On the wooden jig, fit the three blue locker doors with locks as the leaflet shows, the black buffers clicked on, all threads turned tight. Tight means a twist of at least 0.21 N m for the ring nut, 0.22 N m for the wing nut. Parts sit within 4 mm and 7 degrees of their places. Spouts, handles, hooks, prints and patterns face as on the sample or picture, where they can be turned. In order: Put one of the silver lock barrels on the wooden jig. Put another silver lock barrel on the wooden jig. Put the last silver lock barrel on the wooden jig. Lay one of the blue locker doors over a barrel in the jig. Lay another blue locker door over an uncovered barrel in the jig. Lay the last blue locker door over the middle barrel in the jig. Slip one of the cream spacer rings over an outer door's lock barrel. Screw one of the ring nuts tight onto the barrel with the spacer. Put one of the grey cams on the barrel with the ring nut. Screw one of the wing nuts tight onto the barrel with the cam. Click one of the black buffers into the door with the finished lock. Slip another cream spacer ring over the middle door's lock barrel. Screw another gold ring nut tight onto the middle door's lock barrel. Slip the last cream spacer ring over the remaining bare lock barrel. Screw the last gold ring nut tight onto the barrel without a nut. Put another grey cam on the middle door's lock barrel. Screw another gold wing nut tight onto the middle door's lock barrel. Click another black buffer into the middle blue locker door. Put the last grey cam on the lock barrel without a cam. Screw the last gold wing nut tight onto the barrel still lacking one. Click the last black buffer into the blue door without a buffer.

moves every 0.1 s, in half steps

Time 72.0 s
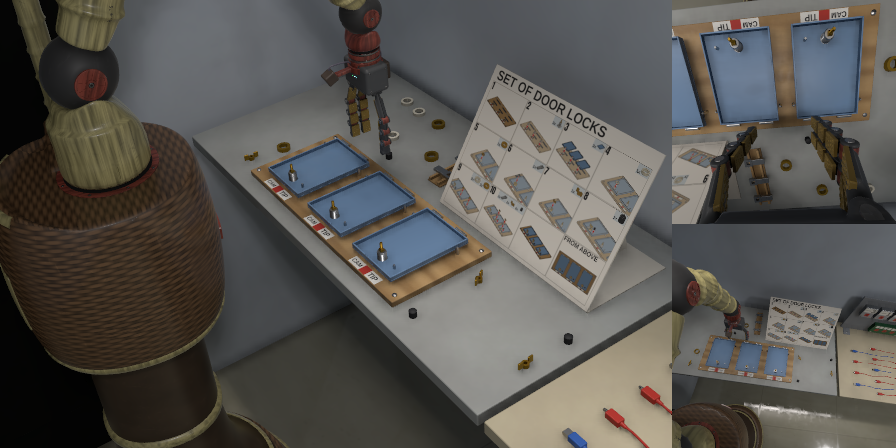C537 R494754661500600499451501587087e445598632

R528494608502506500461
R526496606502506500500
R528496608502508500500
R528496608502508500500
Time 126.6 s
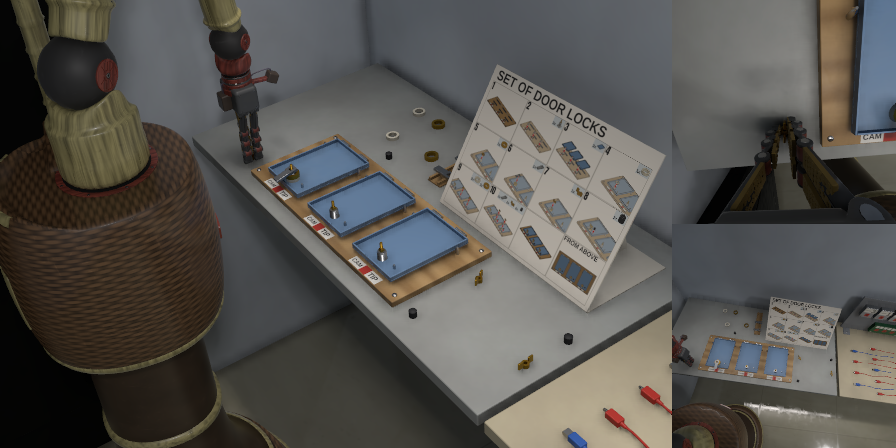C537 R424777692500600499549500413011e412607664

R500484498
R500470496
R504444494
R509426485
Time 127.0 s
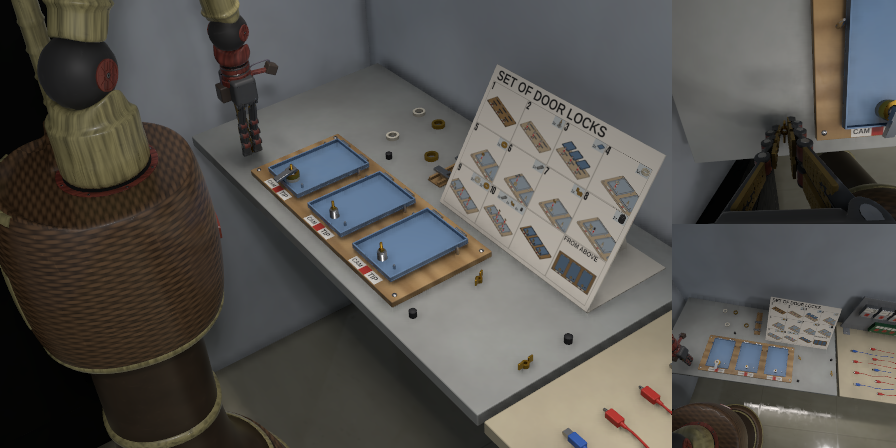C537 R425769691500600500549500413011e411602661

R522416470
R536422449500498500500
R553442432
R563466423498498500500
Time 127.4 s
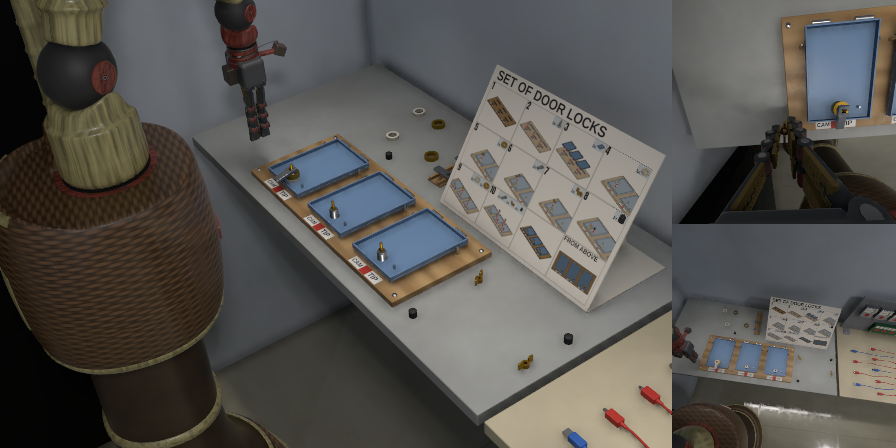C537 R434756680499600501549501413011e412590648

R566488417498496500500
R566502417
R559514422498498498500
R549520434
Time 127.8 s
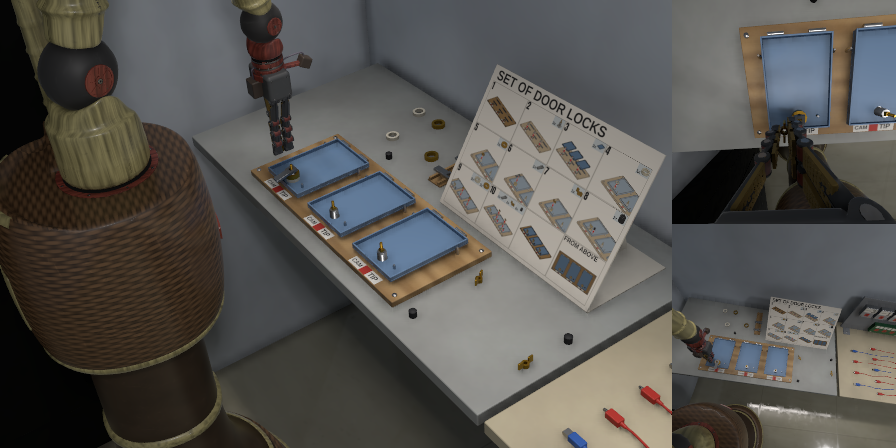C537 R447757664499600500551501414011e421589638

R531524456498498498500
R514522477
R503514490
hold
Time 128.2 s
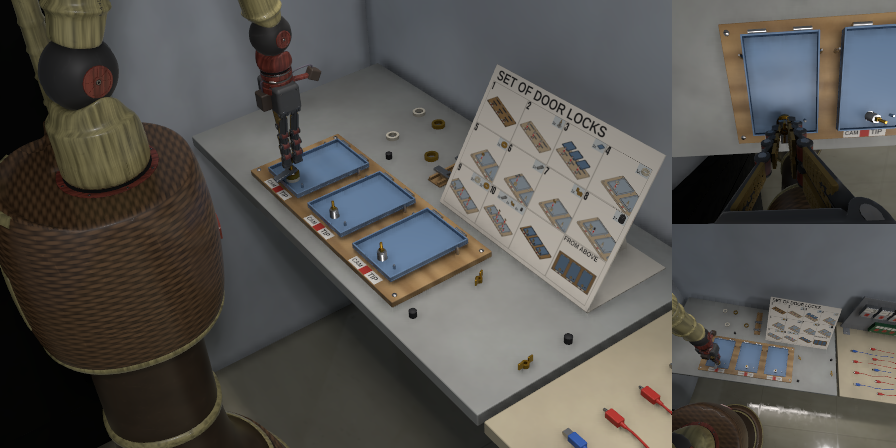C537 R450761660499600499552500414011e426592637

hold
hold
R500500498
R502502498
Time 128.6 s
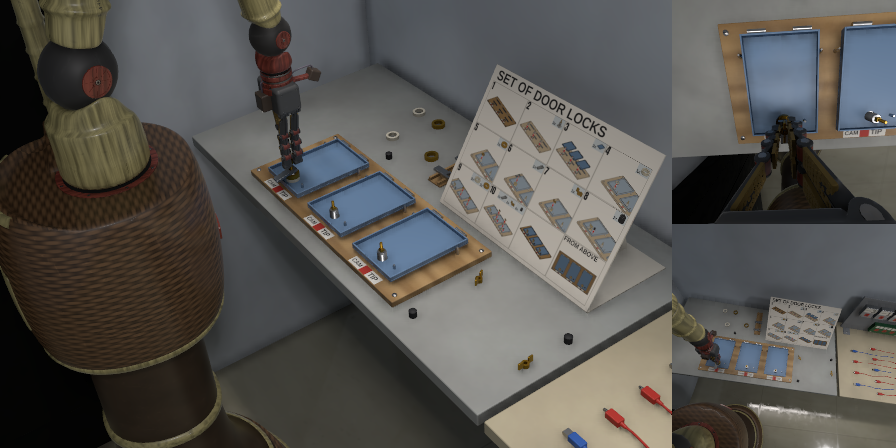C537 R450761660499600499552500414011e426592637

R500502498
R500502498
R498502498
R498502498
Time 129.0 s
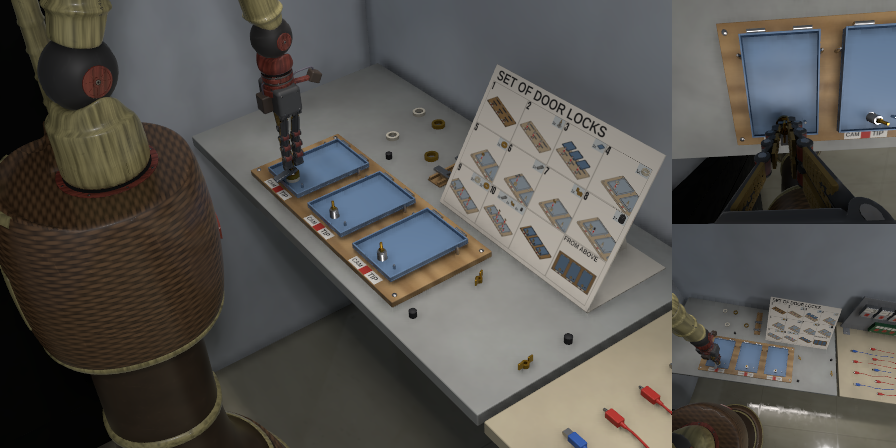C537 R450762660499600499552500414011e427593638

R498502496
hold
hold
hold
R500500498
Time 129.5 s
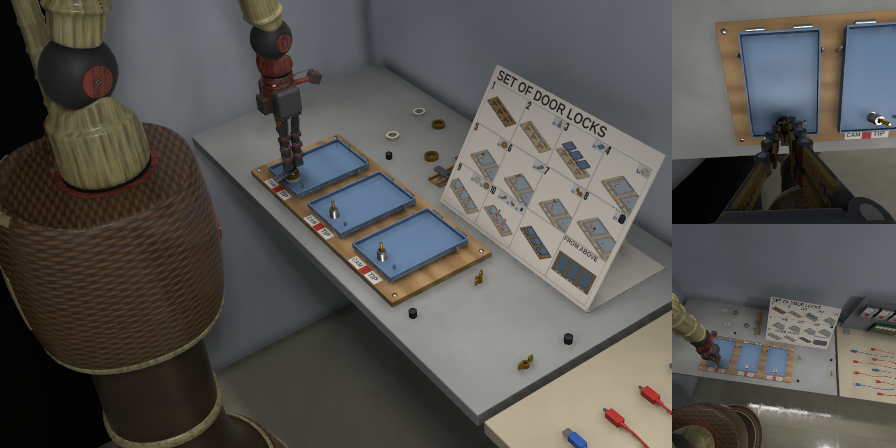C537 R450763660499600499552500414011e427594638

R498504498
R498506498
R500506498502506498500
R500502498500546500500
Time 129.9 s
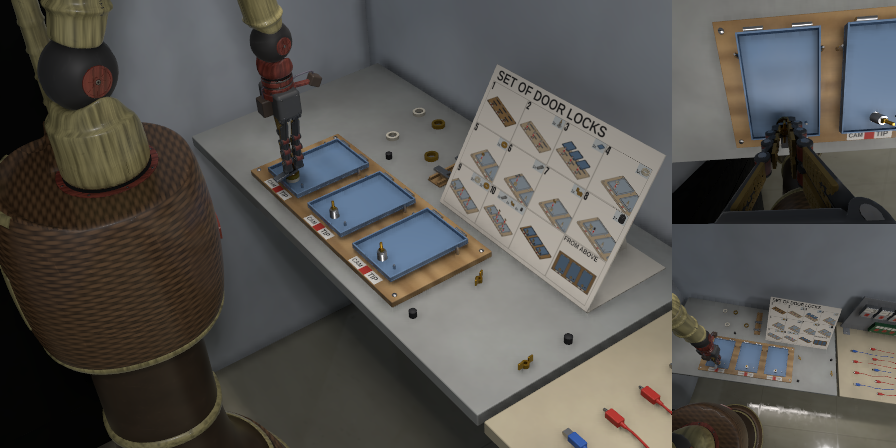C537 R450764660500600500551500414011e428595639

R500500498500590500500
R500500498500612500500
R500500496500616500500
R500500496500616500500
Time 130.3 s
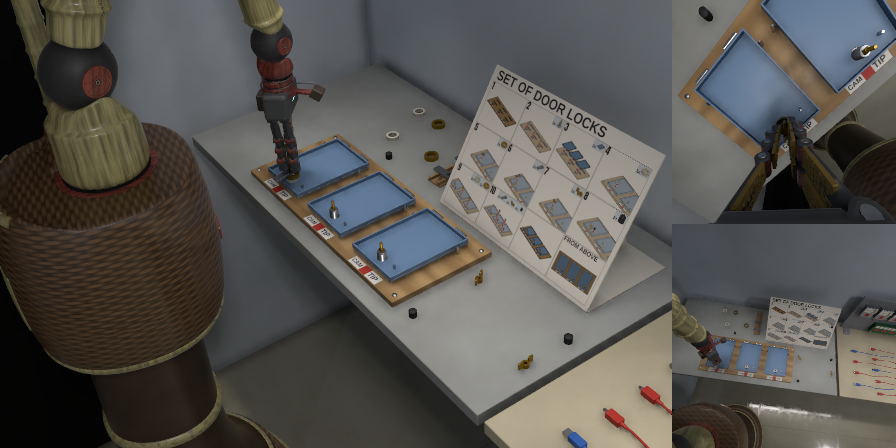C537 R450764660499600500471500404011e428595639

R500500496500616500500
R498500496500618500500
R498500496500618500500
R498500496500618500500
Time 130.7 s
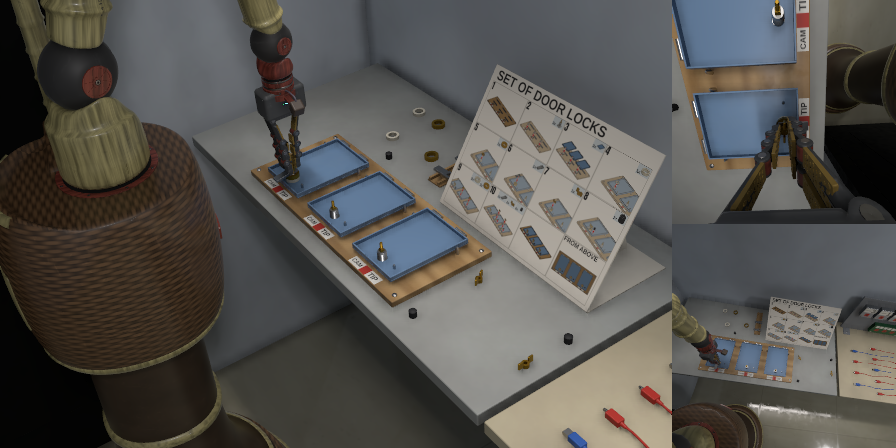C537 R450764660500600500410500457011e428595639

R498500498500618500500
R498500498500616500500
R498500498502616500500
R498500498502618500500
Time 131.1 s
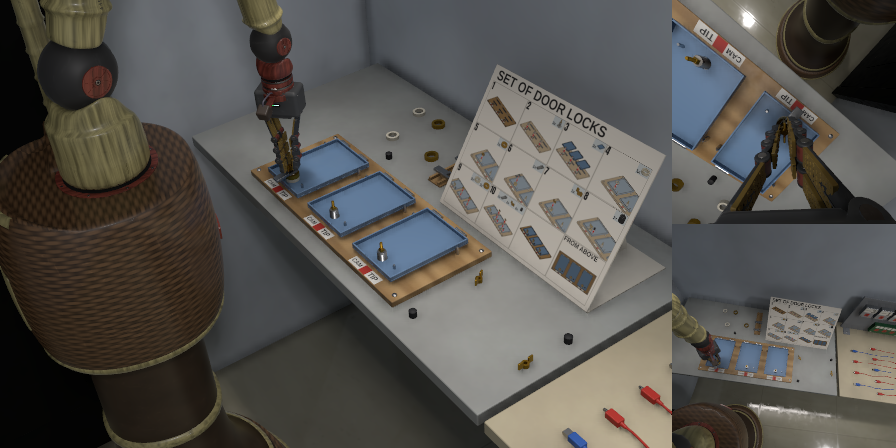C537 R450764660500600500404500528011e428595639

R498500498500618500500
R498500498500616500500
R498500498502616500500
R498498498502618500500
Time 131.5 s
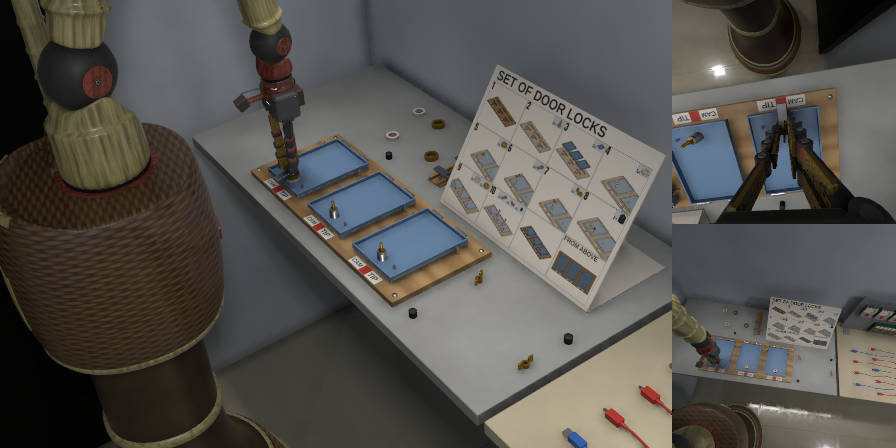C537 R450764660500600500467500594011e428595639

R498498498502618500500
R498498498500616500500
R500498498502616500500
R500498498502616500500
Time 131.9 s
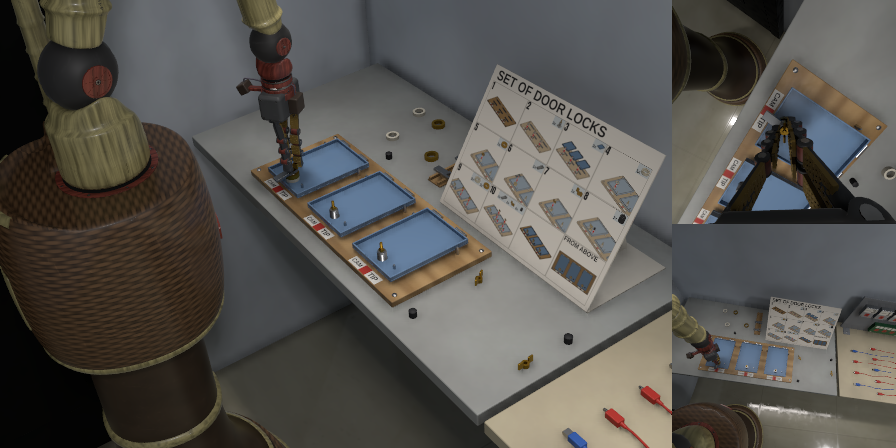C537 R450764660500600500548500588011e428595639

R500498498500616500500
R500498500500616500500
R500498498502616500500
R500498498502616500500
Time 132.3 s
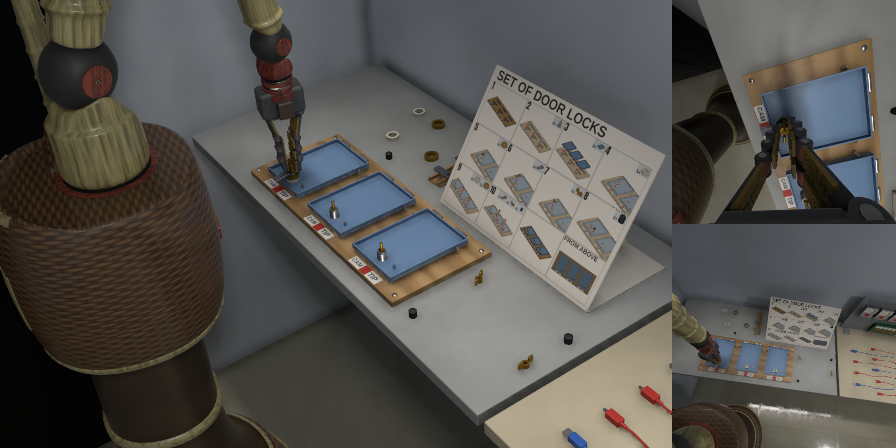C537 R450764660499600500597501523011e428595639

R500498498500616500525
R500498498500616500500
R500498498500610500529
R500498498500570500500
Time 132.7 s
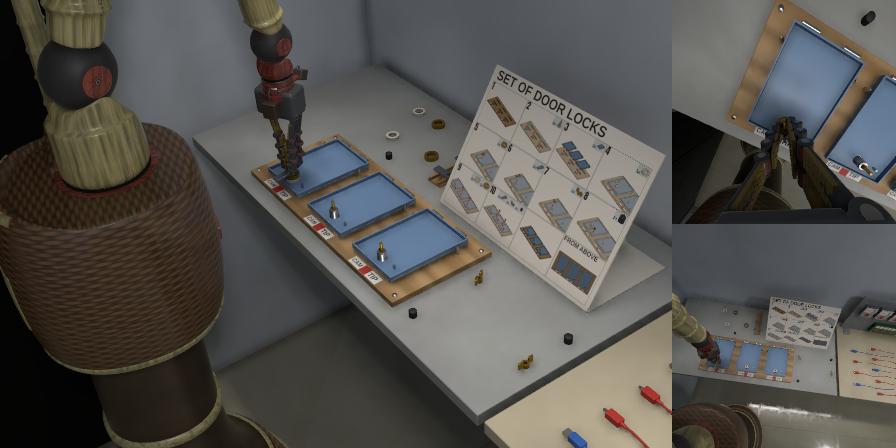C537 R450764660499600500585500447013e428595639

R500498498500528500500
hold
hold
hold
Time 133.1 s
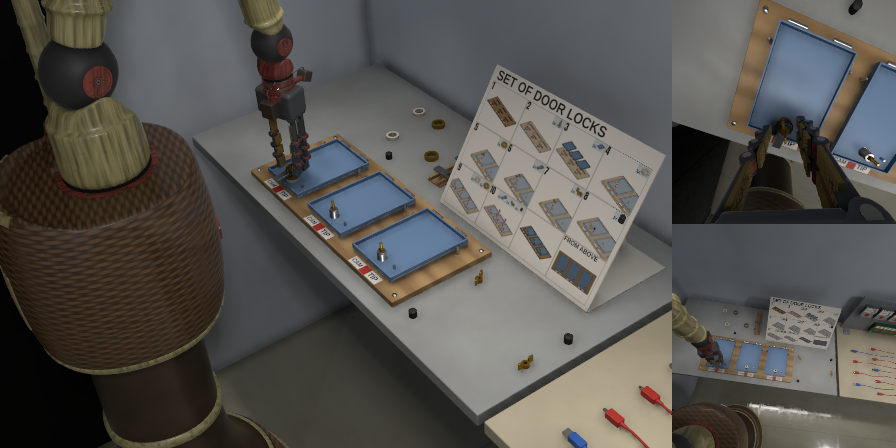C537 R450765660499600500582500443040e428595639

hold
hold
R498494496500452498500
R498492496500406498500
R498492496500386500500
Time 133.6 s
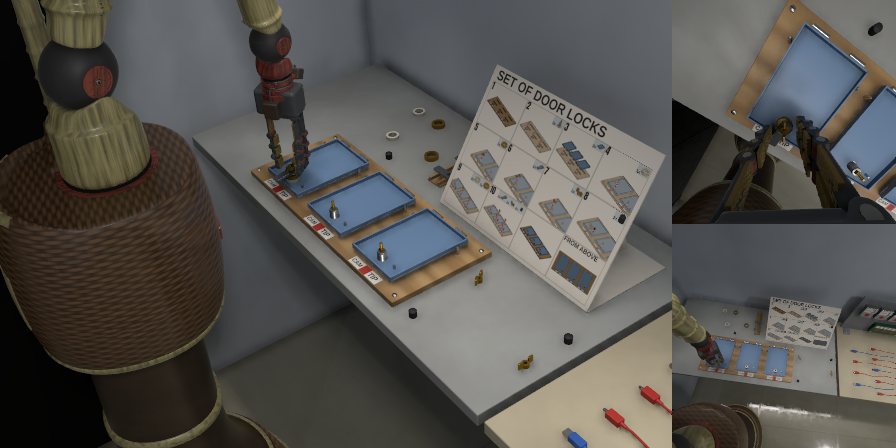C537 R450764660500600500596500472040e428594639

R500496498500386500500
R500498498500384500500
R500498498500384500500
R498496498500384500500
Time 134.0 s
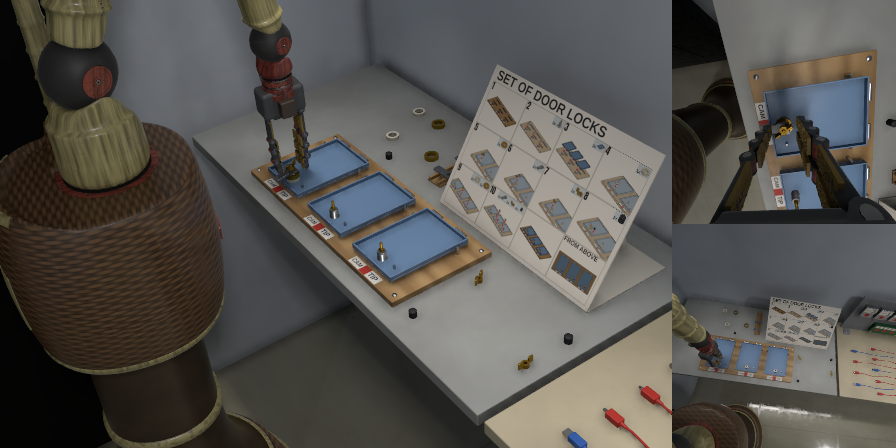C537 R450764660500600500585500553040e428594639

R498496496500384500500
R498496496500384500500
R500498498500384500500
R500498498500384500500
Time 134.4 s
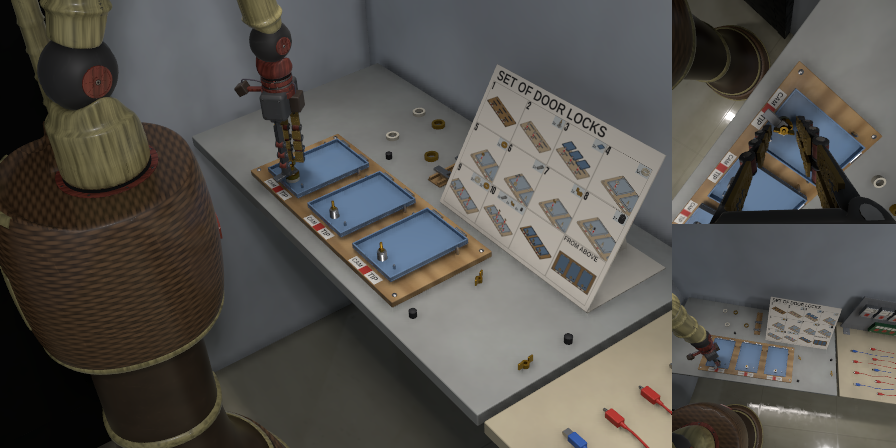C537 R450764660500600500518500598040e428594638

R500496498500384500500
R500496498500386500500
R498496498500386498500
R498498496500384498500
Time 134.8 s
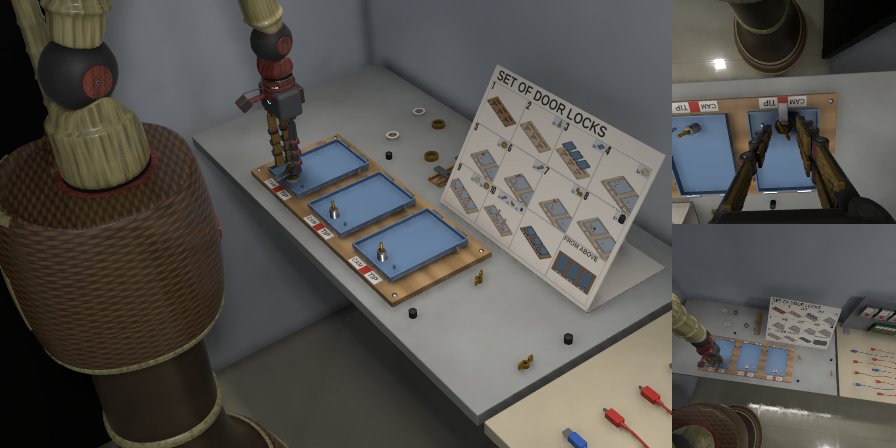C537 R450764660500600500439500579040e428594638

R498496498500384500500
R500498498500384500500
R500498498500384500500
R500498496500384500500
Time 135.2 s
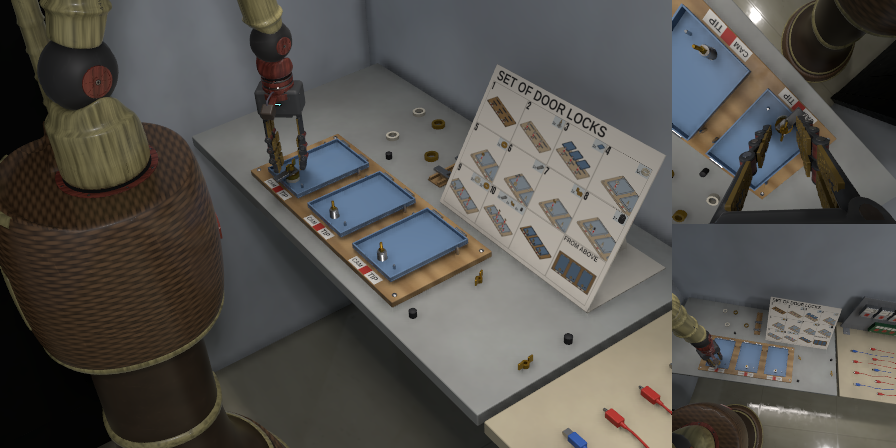C537 R450764660500600500400500507040e428595638

R498496498500384500500
R498496498500384498500
R498496498500384498500
R498496498500386500500
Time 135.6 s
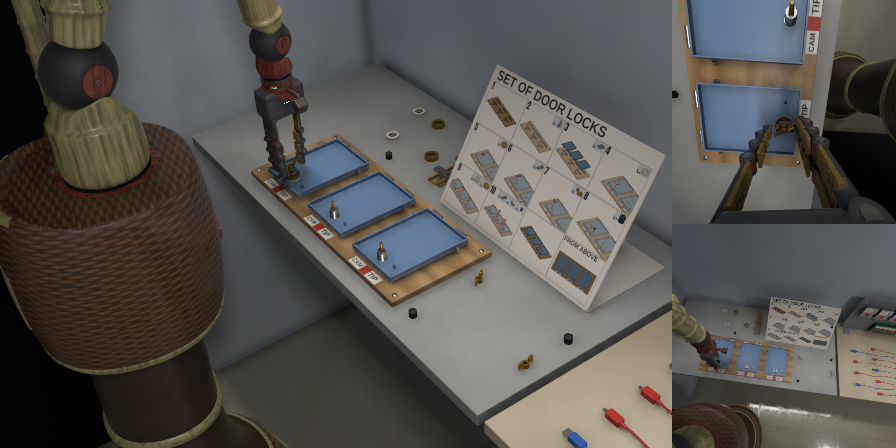C537 R450764660500600500428500431040e427594638

R500498498500386500500
R500498496500384500500
R500496496500384500467
R498496498500384500500
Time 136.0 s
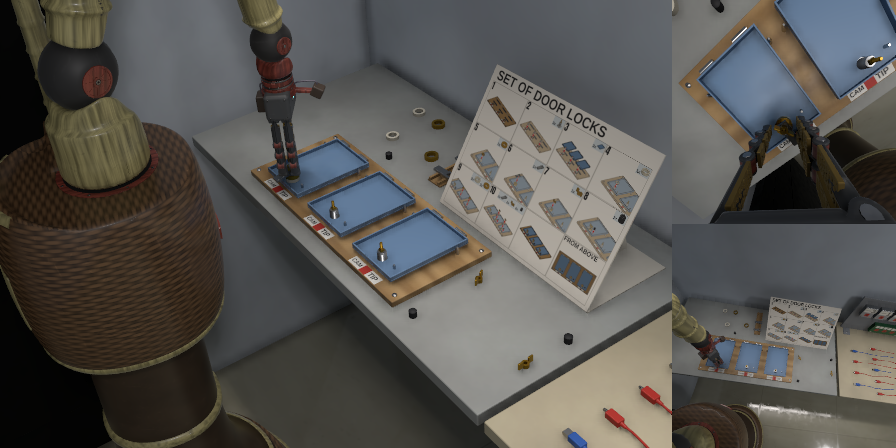C537 R450764660500600499503499400040e428594638

R498496498500392500460
R498498498500432500500
R500496498502474500500
hold
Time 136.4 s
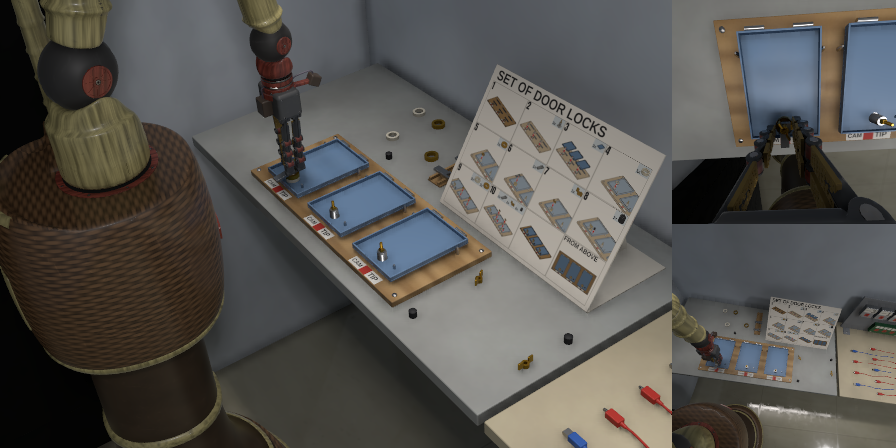C537 R450764660500600500552500415023e428595638

R500496498500500500500
hold
hold
hold
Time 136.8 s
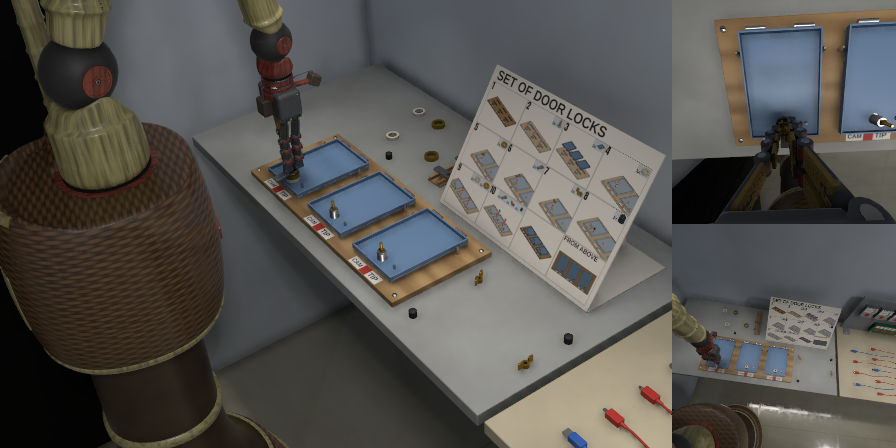C537 R450764660499600499553500415011e428595639

hold
hold
R500496498500508500500
R500496498500546500500
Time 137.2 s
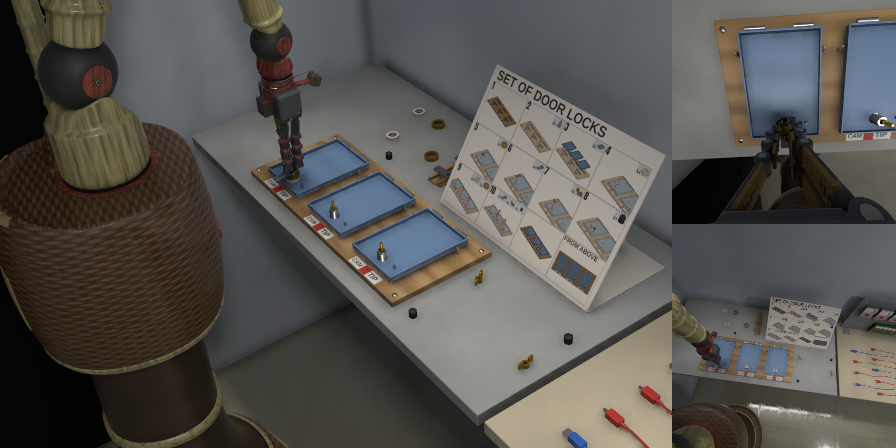C537 R450764660499600500551500414011e428595639

R500496498500590500500
R500496498500612500500
R500496498500616500500
R498496498500616500500
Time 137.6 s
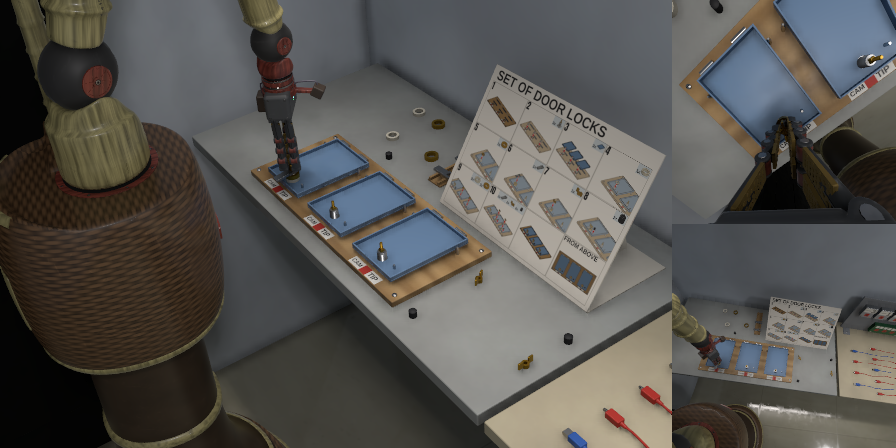C537 R450764660499600500481500402011e428595639

R498496498500616500500
R498496496500616500500
R500496496500616500500
R500496496500616500500
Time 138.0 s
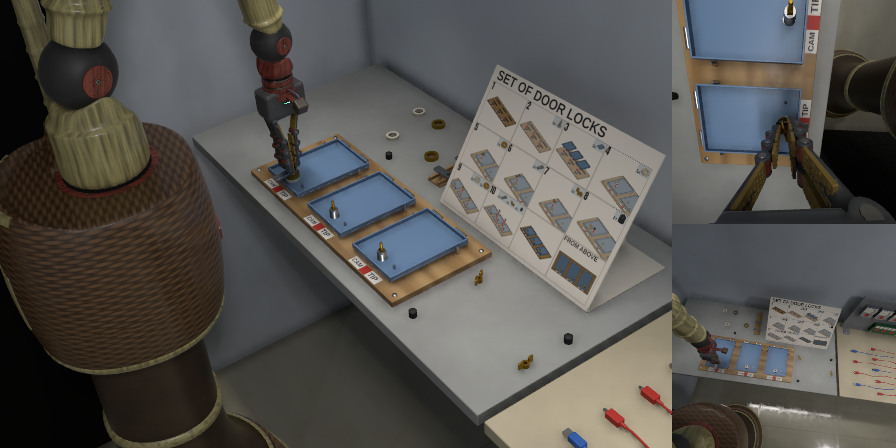C537 R450764660500600500414500448011e428594639

R498496496500616500500
R498496496500616500500
R498496496500616500500
R498496496500616500500
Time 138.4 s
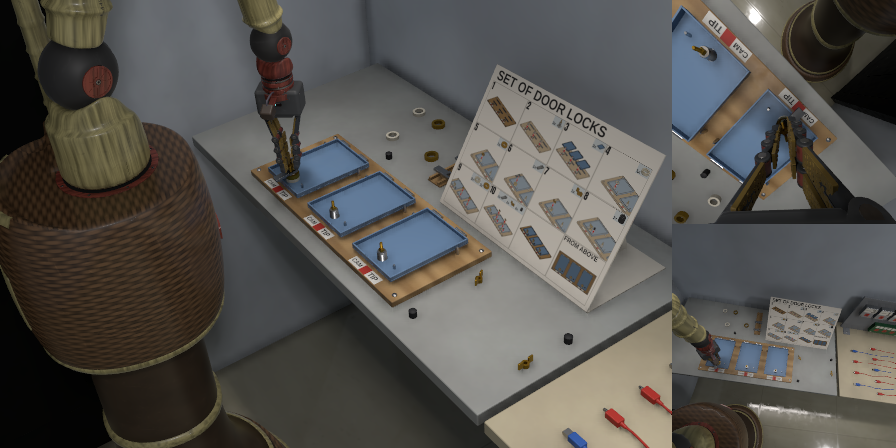C537 R450764660500600500404500529011e428595639

R498496498502616500500
R498496498502616500500
R498496498500616500500
R498496498500616500500
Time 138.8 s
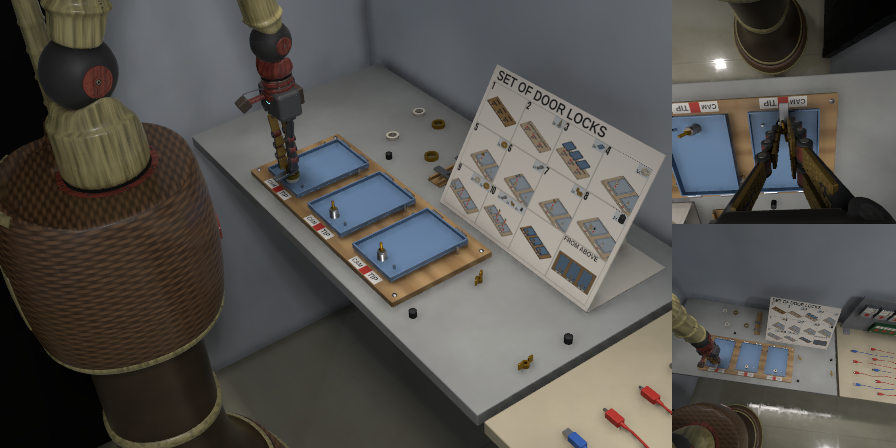C537 R450764660500600499457501590011e428595639

R498498498502616500500
R498498498502616500500
R498496498502616500500
R498498498502616500500
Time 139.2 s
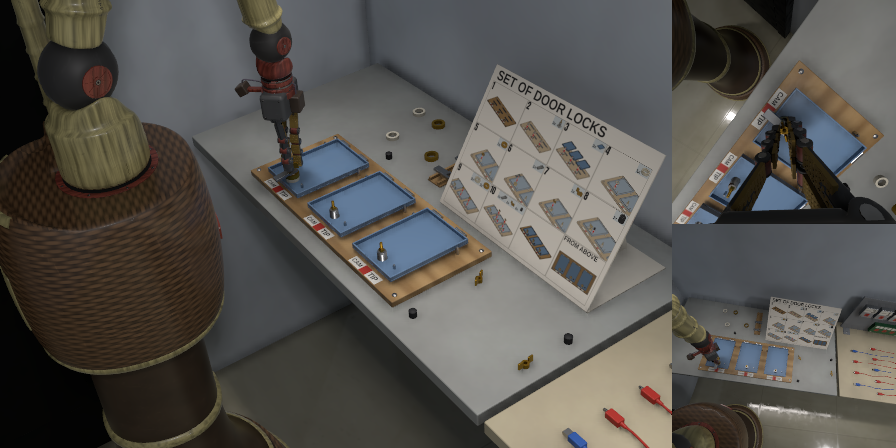C537 R450764660500600499539501592011e427595638

R498498498502616500500
R498498498502616500500
R498498498502616500500
R500498498500616500500
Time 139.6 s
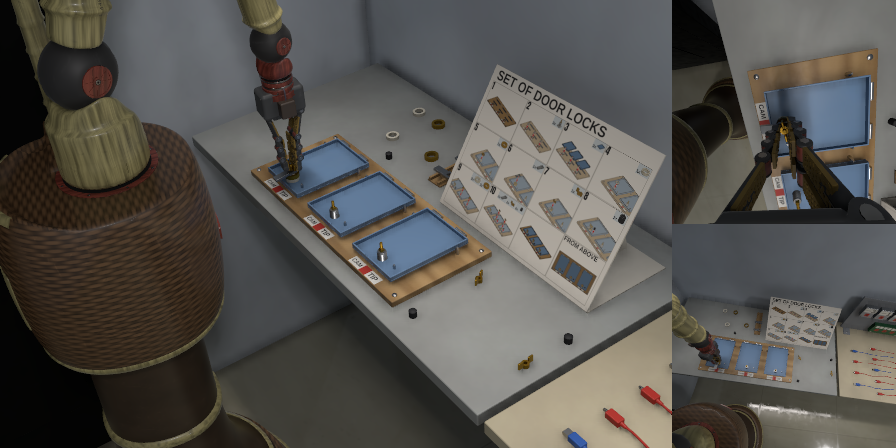C537 R450764660500600500594501533011e428595638

R500498498500616500525
R500498498502616500500
R500498498502608498529
R500498498500570500500
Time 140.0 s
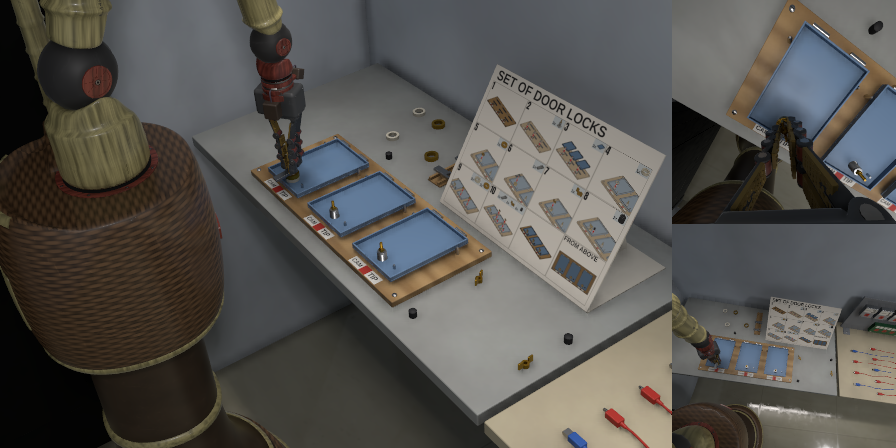C537 R450764660500600500589500454011e428595638

R500498498500528500500
R498496498
hold
hold
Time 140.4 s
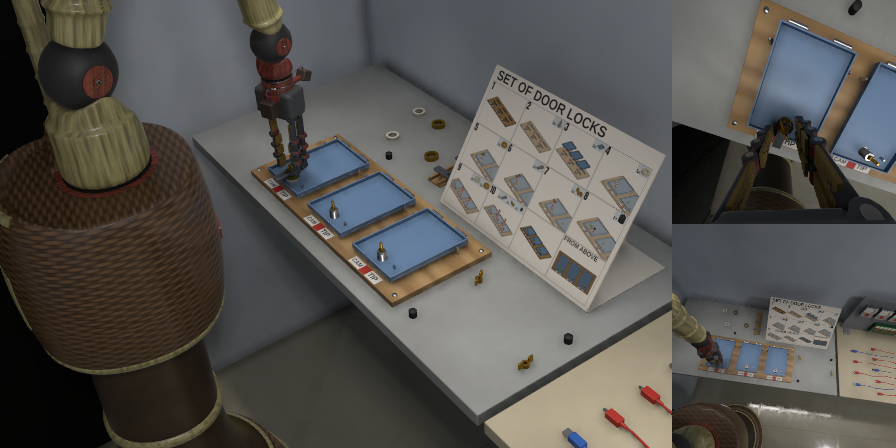C537 R450764660500600500582500443040e428595639

hold
hold
R500496498500452500500
R502496496500406500500
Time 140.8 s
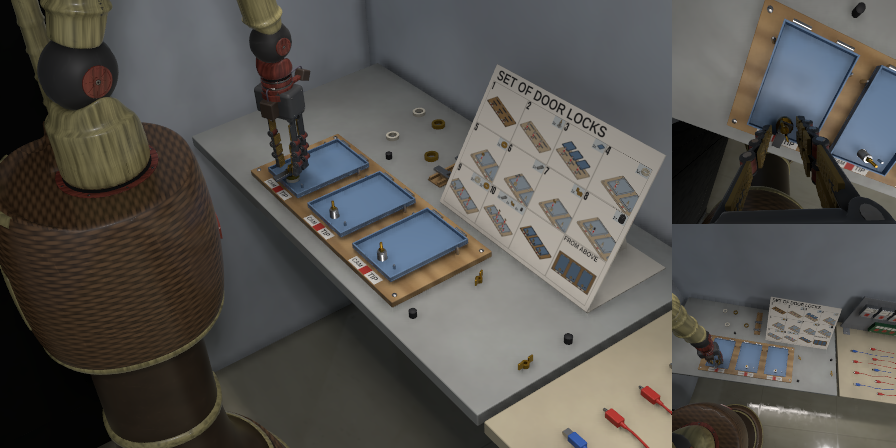C537 R450764660500600500588500453040e428595639

R500496496500386500500
R500498498500384500500
R498498498500384500500
R498498498500384500500
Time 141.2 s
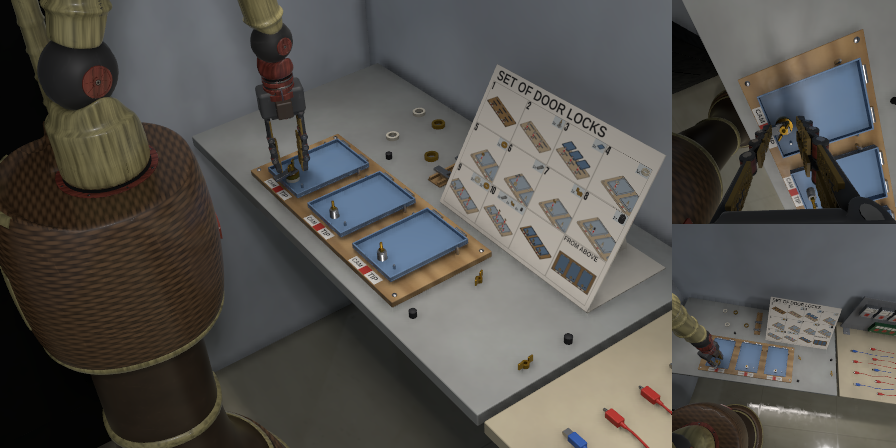C537 R450764660499600500594501534040e428595638

R500496498500384498500
R500496498500384498500
R498496496500386500500
R498498496500386500500
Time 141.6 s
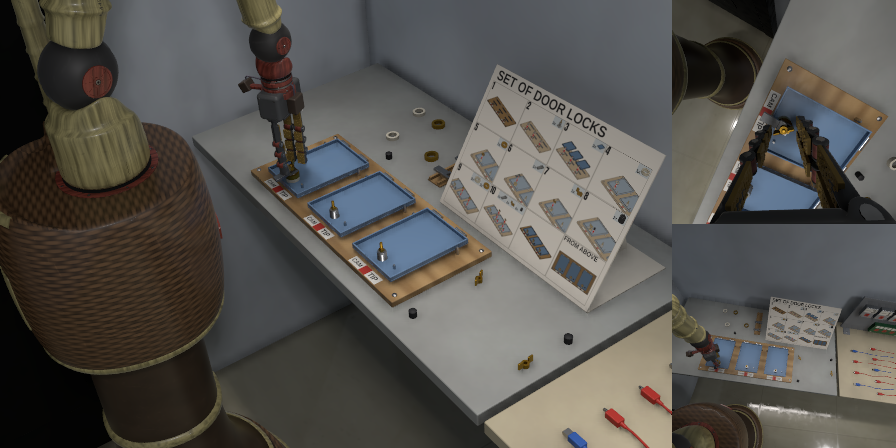C537 R450764660500600500538500593040e427595638

R500498498500384500500
R500498498500384500500
R500496498500384500500
R498496496500384500500
